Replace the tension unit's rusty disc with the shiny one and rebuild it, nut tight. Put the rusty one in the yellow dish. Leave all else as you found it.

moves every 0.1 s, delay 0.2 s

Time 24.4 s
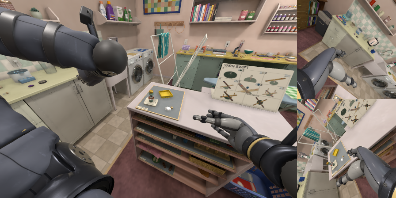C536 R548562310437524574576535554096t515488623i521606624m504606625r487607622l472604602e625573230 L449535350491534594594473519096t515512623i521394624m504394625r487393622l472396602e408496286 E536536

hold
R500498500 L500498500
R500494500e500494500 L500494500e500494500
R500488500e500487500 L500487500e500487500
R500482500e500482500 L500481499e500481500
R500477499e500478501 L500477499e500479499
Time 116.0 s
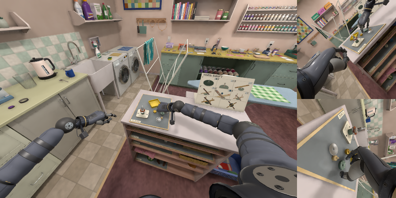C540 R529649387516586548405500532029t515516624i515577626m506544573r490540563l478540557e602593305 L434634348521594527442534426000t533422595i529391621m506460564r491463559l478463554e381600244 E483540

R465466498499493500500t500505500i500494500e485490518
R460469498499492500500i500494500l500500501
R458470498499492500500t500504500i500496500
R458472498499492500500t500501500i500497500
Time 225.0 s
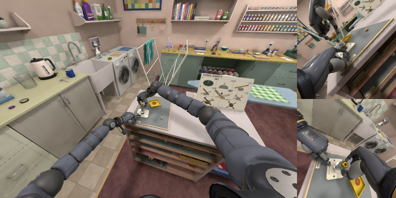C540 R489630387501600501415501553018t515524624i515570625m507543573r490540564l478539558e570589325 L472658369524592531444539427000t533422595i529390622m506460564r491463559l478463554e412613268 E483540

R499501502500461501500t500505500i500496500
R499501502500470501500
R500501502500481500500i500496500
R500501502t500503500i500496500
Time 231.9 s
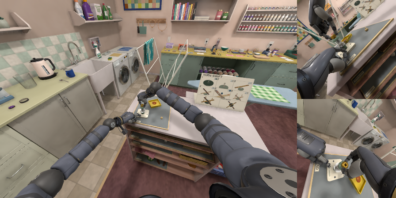C540 R489630387499600501427499569010t515530624i516564625m506544565r490540558l479540553e567597321 L472658369524592531444539427000t533422595i528390621m506460564r491463559l478463554e412613268 E483540

R500501502500513500500
R500501502499529499500 Li498523506
R500501502499539499500r500502499
R500501502500541500500e482505500
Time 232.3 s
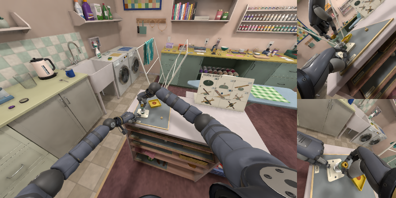C540 R489630387499600500438500578010t515530624i516564625m506545563r490541557l478542551e567598321 L472658369524592531444539427000t533422595i529390621m506460564r491463559l478463554e412613268 E483540

R500501502500530500500
R500501502500514500500
Li498523505
hold
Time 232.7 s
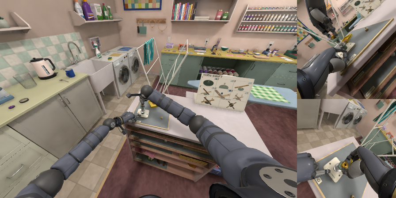C540 R489630387499600500481500598010t514530624i516564625m506545563r490543556l478542551e561600320 L472658369524592531444539427000t533422595i529390622m506460564r491463559l478463554e413613268 E483540

hold
R500501502500512500500 Li498522505
R500501502499529500500
R500501502499539499500
R500501502500542499500
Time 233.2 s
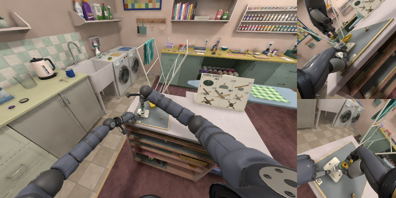C540 R489630387499600500489500599010t514529624i516564625m506545563r490543556l478542551e559600320 L472658369524592531444539427000t533422595i529391622m506460564r491463559l478463554e412613268 E483540

R500501502500530499500
R500501501500513500500t505517495i502484495
hold
hold
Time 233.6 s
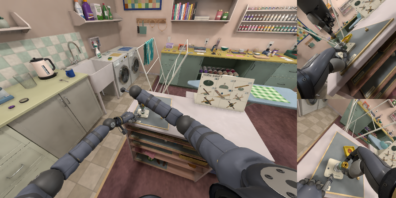C540 R489630387500600500541500591010t513529624i516564625m506545563r490543556l478542551e545600320 L472658369525592531444539427000t533422595i529390622m506460564r491463559l478463554e413613268 E483540

R500501502499490499500t505516495i502485495
R500501502500480499500t502507498i501493498e521500502 Li497521504
R501501502500472500500t499500500i500501500
R501501502500466501500t498498500i500502500
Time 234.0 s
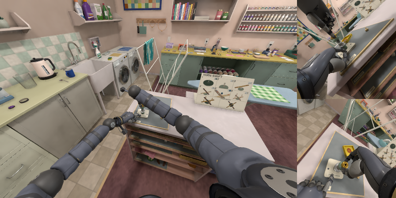C540 R489630387500600500538500592010t514529624i516564625m506545563r490543556l478542551e545600320 L472658369525592531444539427000t533422595i529390622m506460564r491463559l478463554e412613268 E483540

R500501502499464501500t497497500i500503500
R499501502499465500500t498497500i500504500
R499501502500471501500
R500501502500479501500t500497500m500499503r500499502l500499501
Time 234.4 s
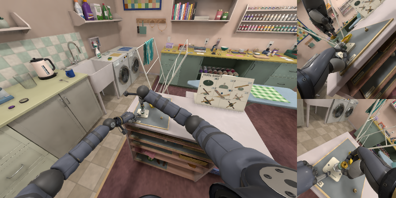C540 R489630387500600500493500600014t514527624i516567625m506545563r490543556l478542551e557600321 L472658369524592531444539427000t533422595i528391621m506460564r491463559l478463554e412613268 E483540

R500502502500488500500t501498500m500499507r500497503l500498504
Rm500498507r500498506l500499503 Li499522505
Rt502499500m500499507r500499504l501499505
Rt501505500i499496500m500500506r500500507l501499505
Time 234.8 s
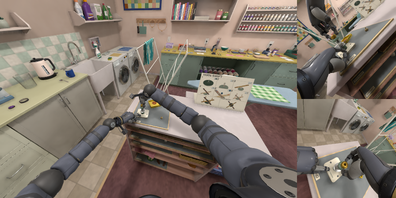C540 R489630387500600500461500592018t513524624i516570625m506544566r490542558l478541553e563599320 L472658369524592531444539427000t533422595i528391621m506460564r491463559l478463554e412613268 E483540

Rt501512500i500489500
Rt501507499i500494499m500500501r500500503
Rt500499500i500497500m500500501r500500501l500500501
Rt500508497i501491497m500500499 Li498521506
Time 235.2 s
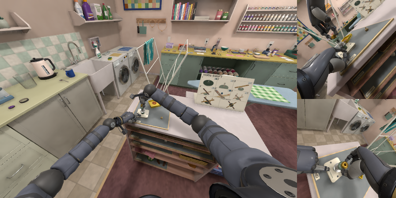C540 R489630387500600500460500592013t515527625i515566626m507543574r490540565l479539559e564599320 L472658369524592531444539427000t533422595i529390621m506460564r491463559l478463554e412613268 E483540

Rt502518495i503482495m500500497r500500497l500500498
R500501501500504500500t502526492i504476491l501500497
R500501501499522500500m500500497
R499501502499538500500i504476491m500500497r500500497l501501497e475502501 Li498521505
R499501502500530500500t504523492m500500497 Li498520505
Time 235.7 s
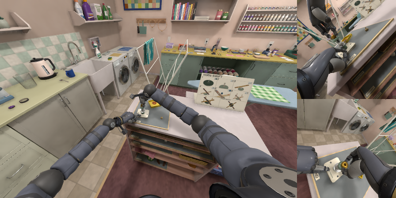C540 R489630387500600500462500593009t515529624i515564625m507544572r490540564l479539558e564600320 L472658369524592531444539427000t533422595i529390622m506460564r491463559l478463554e412613268 E483540

Rt507524492m500500497r500500497l500500498
R501501501500502500500t509524492m500500497r500500497l500500498
Li497521505
Rt510524492m500500497r500501497l500501498 Li498520505
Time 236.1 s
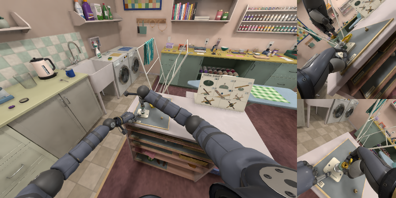C540 R489630387499600500499500600009t510530624i516563625m507544568r490540561l479540555e557601320 L472658369525592531444539427000t533422595i529390622m506460564r491463559l478463554e413613268 E483540

R500501502500502499500
R500501502499513499500m500500497l500501498
R500501502499522500500t509525491i503477491m500501498r499501499
R500501501500517500500 Li498519504
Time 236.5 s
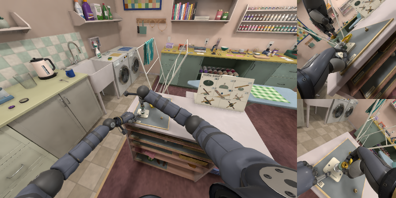C540 R489630387500600500500500600009t512529624i516563625m507544565r491541557l479540552e556601320 L472658369525592531444539427000t533422595i529390622m506460564r491463559l478463554e412613267 E483540

hold
Rt510525491r500502499l500501500 Li497520504
R500501502
hold
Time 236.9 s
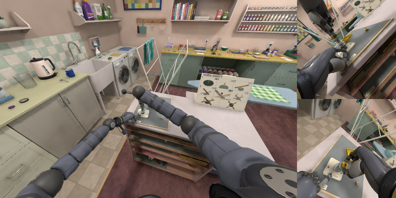C540 R489630387500600500522500598009t512530624i517563625m507545563r490542557l478541551e551601320 L472658369525592531444539427000t533422595i529389621m506460564r491463559l478463554e413613267 E483540

R500501502500503500500 Li498521505
R500501502500513500500
R500501502499522500500
R499501502499517500500
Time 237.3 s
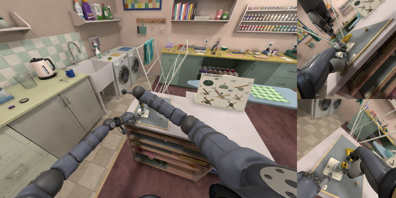C540 R489630387500600500523500597010t512529624i517563625m507545563r490543556l478542551e550601320 L472658369524592531444539427000t533422595i528390621m506460564r491463559l478463554e412613268 E483540

R499501502500507500500t510525491
hold
hold
R499501502499513499500
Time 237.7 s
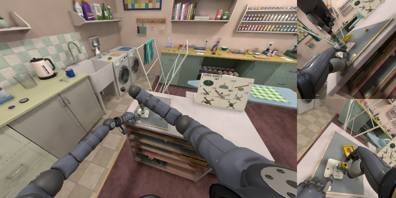C540 R489630387499600500543500590010t513529624i517563625m507545563r490543556l478542551e544600320 L472658369524592531444539427000t533422595i529390621m506460564r491463559l478463554e413613268 E483540

R499501502499524499500t511525491
R499502502500518500500 Li499522506
hold
Li498522506
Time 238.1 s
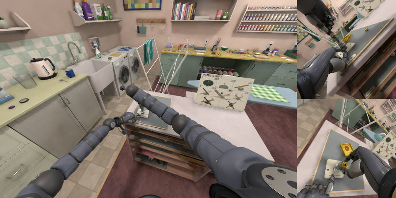C540 R489630387500600500558500582010t513529624i517563625m507545563r490543556l478542551e539599320 L472658369524592531444539427000t533422595i528390621m506460564r491463559l478463554e412613268 E483540

Rt512525490i502478491
R500501502500499499500t509519494i501483494
R500501502500491500500t503507499i501494499e511501502
R500501502500481500500t498499500i501501500
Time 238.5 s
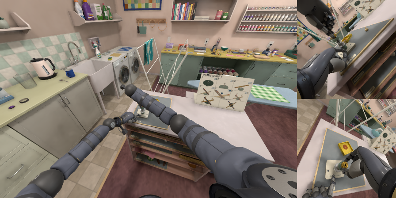C540 R489630387499600500562500579010t514529624i516563625m507545563r490543556l478542551e537598320 L472658369524592531444539427000t533422595i529390622m506460564r491463559l478463554e412613268 E483540

R500501502499467500500t498498500i501502500
R500502502499455500500t498497500i501503500
R500502502500449500500t499496500i501504500e547502500
R500501502500451501500t500495500i500505500m500499505r500498503l501498502
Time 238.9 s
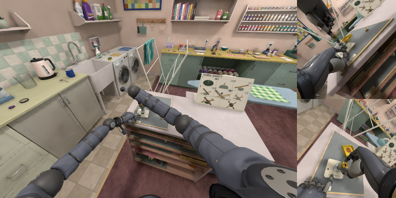C540 R489630387500600500537500593013t514527625i516566626m507545563r490543556l478542551e546600321 L472658369524592531444539427000t533422595i529390621m506460564r491463559l478463554e412613268 E483540

R500501501500462501500t501497500i499503500m500498507r500499503l500499503 Li498522505
R500501501500475501500m500498508r500498507l501498506
R500502502500488501500i499500500m499500506r500499504l500499505
Rt501501500m499501504r500500502l500499502 Li498521504
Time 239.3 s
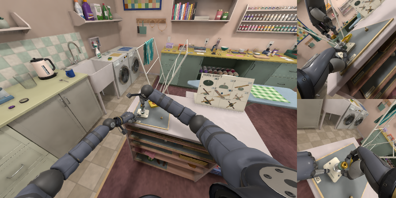C540 R489629387500600500471500596020t514522625i516570626m507543567r490542558l478540553e562600321 L472658369524592531444539427000t533422595i529390622m506460564r491463559l478463554e412613268 E483540

Rr500500502l500500502
R500501502499500500500t501506500i500495500m500501502r500499504l501500503
Rt500512500i500488500m500500501
R499501502t500507498i500493498r500499502l500500501
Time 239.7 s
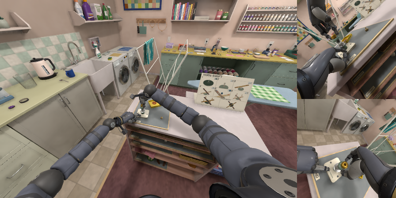C540 R489630387499600501461499592019t515523625i515571626m506543573r490541562l478539557e564599320 L472658369524592531444539427000t533422595i529390621m506460564r491463559l478463554e412613268 E483540

Rt500501499i500498499 Li498522505
Rt501510497i501489497m500500499r500500499l500500499
Rt502519494i503480494m500500497r500500497l501500497
R499501501500504500500t503526491i504474490 Li497522505
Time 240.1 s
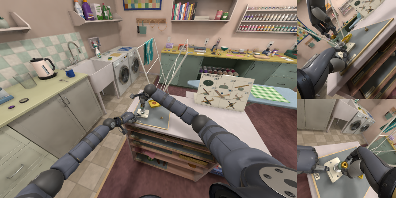C540 R489630387500600500460500592012t515528624i515566625m506543574r490540566l478539559e564599320 L472658369524592531444539427000t533422595i529390621m506460564r491463559l478463554e412613268 E483540

R499501501500522500500m500500497r500500497
R499501501499538500500m500500497r500500497l500500498
R498501501500530500500m500500497l500500498
Rt507524492i504476491m500500497r500500497l500501498
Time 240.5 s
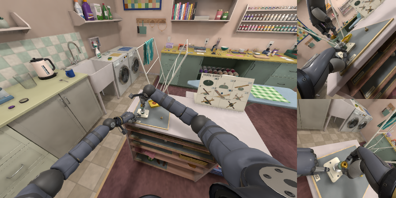C540 R489630387499600500473500596009t514530624i515563625m506544571r490540563l479539557e561600320 L472658369524592531444539427000t533422595i528391621m506460564r491463559l478463554e412613267 E483540

Rt510524492i504477491m500500497r500500497l501501498
Li498522506
R499501501499503499500m500500497r500501498l500501498
R499501501499513499500e489497502 Li499521506
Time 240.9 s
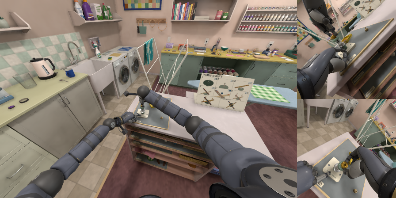C540 R489630387499600500499500600008t509530624i515563625m506544567r490540559l479540554e556601320 L472658369524592531444539427000t533422595i528391621m506460564r491463559l478463554e412613268 E483540

R498501501500522500500t511524491m500500497r499501498l500500498
R498501501500517500500m500501498r499501499l500501498 Li498520505
hold
Li499520505
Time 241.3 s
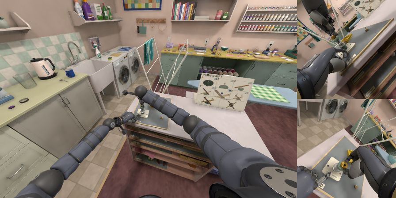C540 R490630387500600500516500599007t511531623i515562625m506544564r490541557l479541552e552601321 L472658369524592531444539427000t533422595i529390622m506460564r491463559l478463554e412613267 E483540

Rt511521492r500502499
R499501502
Li500519504
hold
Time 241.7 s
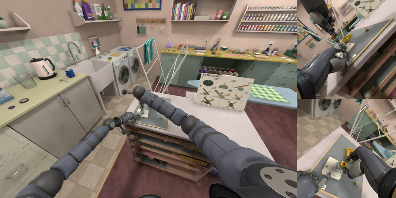C540 R490630387500600500521500598006t511533623i515562625m506545563r490542556l478542551e551601321 L472658369524592531444539427000t533422595i528390622m506460564r491463559l478463554e412613267 E483540

Rt502515494i503484493
Rt500512496 Li501522505
hold
Rt501513495i503486494 Li502522505
